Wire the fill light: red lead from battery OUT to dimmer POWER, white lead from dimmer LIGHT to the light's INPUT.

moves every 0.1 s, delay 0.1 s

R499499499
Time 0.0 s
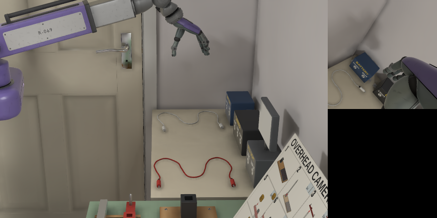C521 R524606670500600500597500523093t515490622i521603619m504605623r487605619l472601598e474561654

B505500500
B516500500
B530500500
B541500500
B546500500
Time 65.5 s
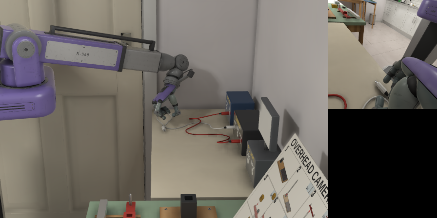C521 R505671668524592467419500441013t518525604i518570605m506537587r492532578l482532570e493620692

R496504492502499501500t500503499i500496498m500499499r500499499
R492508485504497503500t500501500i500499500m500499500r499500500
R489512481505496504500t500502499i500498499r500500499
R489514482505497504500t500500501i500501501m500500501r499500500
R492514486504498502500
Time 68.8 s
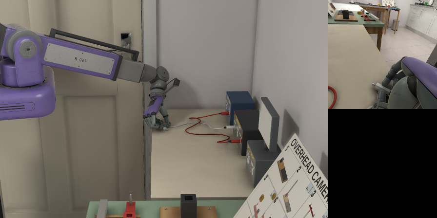C521 R501681664539586467436500423000t517536603i519558602m506533581r492530573l483531564e476631691

R501503499500511500500i500498500r500499496l500500498
R500504499i500498500m500500498l500500501
R500504499m500501500r500500499l500500502
R500504499t500503499i501496499m500501502r499501501l500501504
Rt500506497i501493497m500501501r499501499l500500502
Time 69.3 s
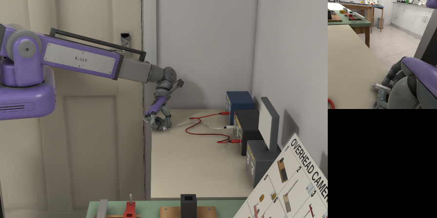C521 R501681664534586461425500434000t518537603i519559603m507533577r492529570l483531562e482631692

Rt501509496i502490495m500500497r500500497l500500499
Rm500499496l501500497
Rt501510495m500499496r500499496l501500497
Rm500499496r500499496l501500497
hold
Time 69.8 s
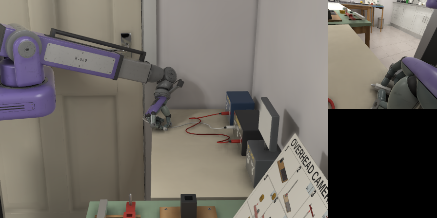C521 R500681664534586461425500434000t518537603i520557602m507533575r492529568l483531560e482631692

Rm500500497r500500496l501500498
hold
R500503498
R500499498
R501494498
R502486495
R504480490500498500500t501511494i501490495m500500499r499500498
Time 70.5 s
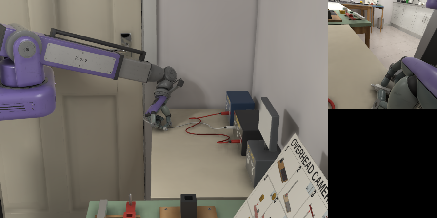C521 R501680664534586461425500434000t518537604i520557603m507532571r492529565l483531557e482630691

R509480479500495500500
R514485468500492500500
R520488458499489500500t501511493
R522488452499487499500t501508496i497495497
R523488449500487499500
